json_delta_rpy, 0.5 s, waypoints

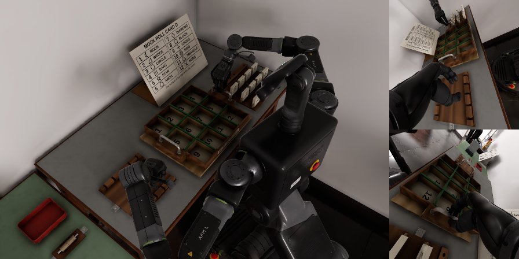R 488 -202 111, 0 0 -100, -20 98 0, 11, tips 15 33 125, 24 59 126, 7 60 126, -10 43 56, -22 42 51. L 256 347 165, 0 0 -100, -54 84 0, 30, tips 15 -25 124, 24 -70 125, 7 -69 125, -10 -41 66, -22 -39 60. Base. Camera -261 634 1150, 48 -42 -77, -66 -75 1

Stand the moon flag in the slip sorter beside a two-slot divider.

{"right": {"grip": 0.22, "thumb": {"thumb_x": 0.0, "thumb_y": -4.0, "thumb_z": 0.0}, "index": {"index_x": 0.0, "index_y": 5.0, "index_z": 0.0}, "middle": {"middle_x": 0.0, "middle_y": 5.0, "middle_z": 0.0}, "ring": {"ring_x": 0.1, "ring_y": -2.2, "ring_z": 8.4}, "little": {"little_x": 0.0, "little_y": -1.5, "little_z": 4.1}}, "left": {"position": {"x": 0.2, "y": -0.1, "z": 0.0}, "thumb": {"thumb_x": 0.1, "thumb_y": 0.8, "thumb_z": 0.1}, "index": {"index_x": 0.0, "index_y": -0.1, "index_z": 0.0}, "middle": {"middle_x": 0.0, "middle_y": -0.1, "middle_z": 0.0}, "ring": {"ring_x": 0.0, "ring_y": 0.5, "ring_z": -0.7}, "little": {"little_x": 0.2, "little_y": 0.0, "little_z": 0.1}}, "base": {"forward": -0.1, "left": -0.2, "turn_left": 0.0}}
